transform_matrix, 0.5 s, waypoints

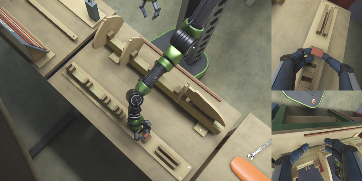R 228 -70 142, 29 50 -81, -48 81 33, 41, tips 0 -29 145, 12 29 147, -12 29 146. L 620 478 75, -13 50 -86, 87 47 14, 22, tips 0 20 145, 12 -21 147, -12 -17 146. Base. Camera 783 665 1424, -18 -29 -94, -84 54 -1
right matrix: -0.830 -0.477 0.289 0.228 -0.293 0.814 0.502 -0.070 -0.475 0.332 -0.815 0.142; gripper: 0.041; thumb: 0.000 -0.029 0.145; index: 0.012 0.029 0.147; middle: -0.012 0.029 0.146
left matrix: -0.468 0.874 -0.131 0.620 0.732 0.467 0.496 0.478 0.495 0.136 -0.858 0.075; gripper: 0.022; thumb: 0.000 0.020 0.145; index: 0.012 -0.021 0.147; middle: -0.012 -0.017 0.146
base: 0.000 0.000 0.000

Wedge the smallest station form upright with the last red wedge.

right middle: -0.012 0.028 0.146
left matrix: -0.468 0.874 -0.132 0.618 0.732 0.467 0.496 0.477 0.495 0.136 -0.858 0.116; gripper: 0.004; thumb: 0.000 0.011 0.142; index: 0.012 -0.010 0.144; middle: -0.012 -0.013 0.144
